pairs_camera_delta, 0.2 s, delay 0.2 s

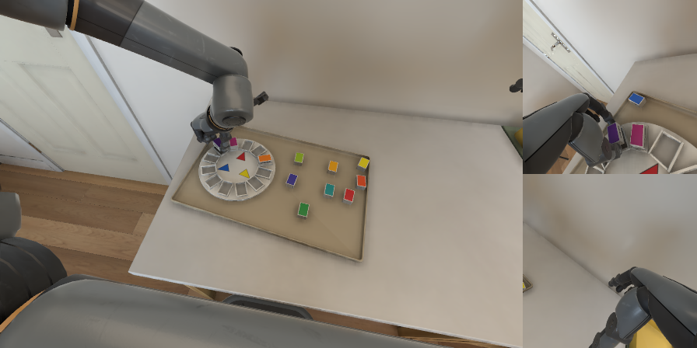R 490 -119 388, 0 57 82, 17 -81 57, 96, tips 17 -13 122, 29 106 123, 6 107 125, -18 107 121. L -121 -85 611, 1 57 82, 78 52 -36, 16, tips 16 -24 124, 26 -69 125, 6 -44 67, -13 -41 60. Camera 1275, 0 -57 -82

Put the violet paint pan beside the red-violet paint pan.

R: position x=+0 y=+0 z=+0 | L: position x=+2 y=+7 z=+5 rotation rx=+0.0 ry=-0.6 rz=-0.8 grip=-15 thumb thumb_x=+1 thumb_y=-6 thumb_z=-2 index index_x=-1 index_y=+7 index_z=-1 middle middle_x=+0 middle_y=+0 middle_z=+0 ring ring_x=+0 ring_y=+0 ring_z=+0
